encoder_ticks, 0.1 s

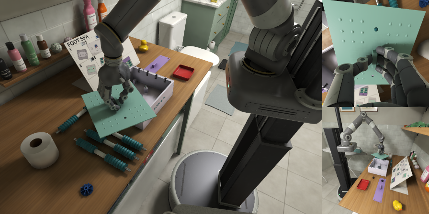R joints -45 43 -40 109 30 49 -75, 574 126 185, 3 3 -100, 74 67 4, 9, tips 0 -19 175, 30 10 178, 0 13 177, -30 11 177. Torso joints 921. Base. Camera 317 683 731, 10 -71 -69, -98 -19 6
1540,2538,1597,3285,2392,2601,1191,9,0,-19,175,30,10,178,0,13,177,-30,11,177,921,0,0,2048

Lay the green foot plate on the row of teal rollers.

1536,2560,1651,3236,2372,2602,1093,0,0,-2,168,30,1,174,0,4,174,-30,3,174,920,0,0,2048
